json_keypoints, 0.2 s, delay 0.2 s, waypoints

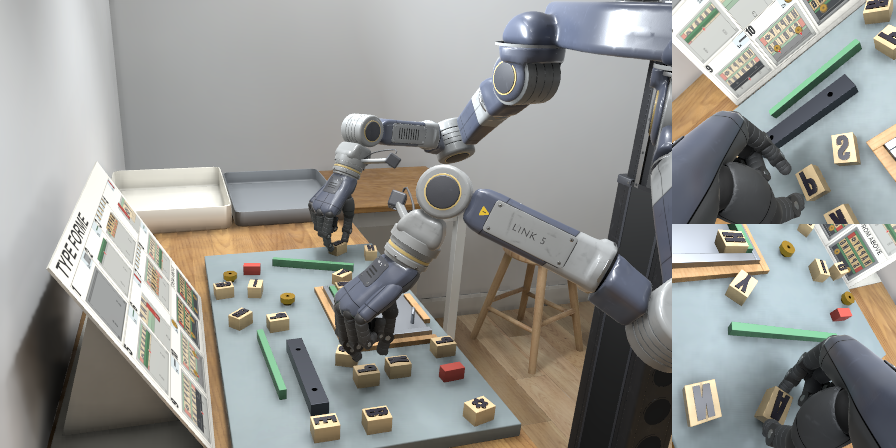R 437 -270 46, -12 -7 -99, 83 54 -14, 15, tips 15 26 124, 15 69 125, 6 43 72, -10 40 64, -21 39 58. L 519 190 79, -14 0 -99, -99 0 14, 10, tips 15 -29 125, 15 -64 125, 7 -44 74, -10 -40 66, -21 -39 59. Base. Camera 756 858 518, -25 -90 -35, -97 26 3
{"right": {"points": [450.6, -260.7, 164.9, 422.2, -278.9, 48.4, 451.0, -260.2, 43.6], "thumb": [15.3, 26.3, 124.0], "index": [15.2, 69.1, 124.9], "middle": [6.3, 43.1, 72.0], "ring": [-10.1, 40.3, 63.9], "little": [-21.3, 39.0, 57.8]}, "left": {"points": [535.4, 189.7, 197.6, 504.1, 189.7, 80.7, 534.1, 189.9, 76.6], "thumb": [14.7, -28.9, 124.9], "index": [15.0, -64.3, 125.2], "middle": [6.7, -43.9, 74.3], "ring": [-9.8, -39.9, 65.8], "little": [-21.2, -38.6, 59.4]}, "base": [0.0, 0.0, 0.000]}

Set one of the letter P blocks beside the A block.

{"right": {"points": [450.4, -260.6, 194.9, 427.7, -275.4, 77.5, 445.4, -263.7, 74.5], "thumb": [16.3, 37.4, 121.5], "index": [17.2, 57.1, 121.9], "middle": [6.4, 43.2, 67.3], "ring": [-10.0, 40.2, 59.3], "little": [-20.2, 39.5, 55.6]}, "left": {"points": [535.5, 189.2, 197.7, 503.9, 189.1, 80.9, 534.5, 189.2, 76.7], "thumb": [14.8, -29.2, 124.5], "index": [14.9, -63.7, 124.7], "middle": [6.6, -43.9, 74.5], "ring": [-9.8, -40.1, 65.0], "little": [-20.8, -38.6, 59.6]}, "base": [0.5, 0.4, -0.001]}
